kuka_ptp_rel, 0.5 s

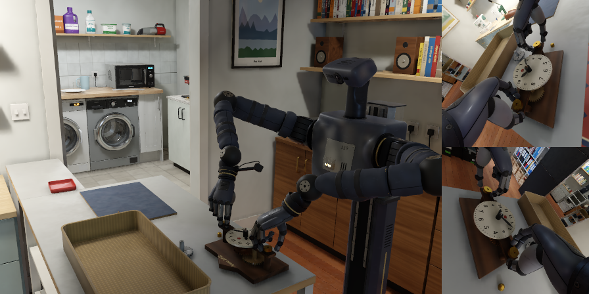R joints 116 40 -130 114 72 -30 44, 517 -106 91, 0 0 -100, 75 66 0, 31, tips 15 24 125, 24 70 125, 6 70 125, -10 40 66, -22 40 59. L joints 104 46 -114 115 71 -41 37, 508 101 92, 0 0 -100, -73 68 0, 31, tips 15 -24 124, 23 -69 125, 7 -70 126, -10 -41 65, -22 -39 59. Torso joints 640. Base. Camera 1219 914 666, -54 -81 -25, -83 55 1

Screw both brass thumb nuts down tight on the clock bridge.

R: PTP_REL {A1 -16.97, A2 5.38, A3 21.16, A4 -11.28, A5 35.05, A6 -12.42, A7 -66.65}
R: SET_little({little_x 0.5, little_y -0.5, little_z 1.0})
L: PTP_REL {A1 -2.22, A2 -5.32, A3 2.85, A4 4.82, A5 -16.59, A6 -21.91, A7 42.19}
L: GRIP(31.2)
L: SET_ring({ring_x 0.0, ring_y 1.0, ring_z 0.8})
L: SET_little({little_x 0.4, little_y 0.1, little_z 1.2})
SET_torso({t1 1.8})
